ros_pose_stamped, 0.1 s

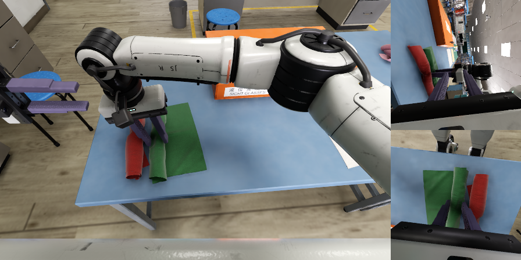R 408 106 30, 1 -15 -99, -9 98 -15, 37. L 431 259 168, 9 -99 -9, 1 -9 100, 46. Base. Head 0 55. Camera 142 0 453, 57 0 -82, 0 -100 0
right_pose: {position: {x: 0.4085, y: 0.1061, z: 0.0304}, orientation: {x: -0.045, y: 0.996, z: -0.076, w: 0.004}}
right_gripper: {position: 0.0367}
left_pose: {position: {x: 0.4307, y: 0.2593, z: 0.1677}, orientation: {x: 0.739, y: 0.032, z: 0.031, w: 0.672}}
left_gripper: {position: 0.0456}
base: {forward: 0.0000, left: 0.0000, turn_left: 0.000}
head: {pan: -0.001, tilt: 0.959}

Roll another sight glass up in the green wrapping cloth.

right_pose: {position: {x: 0.4085, y: 0.1053, z: 0.0223}, orientation: {x: -0.045, y: 0.995, z: -0.084, w: 0.003}}
right_gripper: {position: 0.0327}
left_pose: {position: {x: 0.4307, y: 0.2594, z: 0.1677}, orientation: {x: 0.739, y: 0.032, z: 0.031, w: 0.672}}
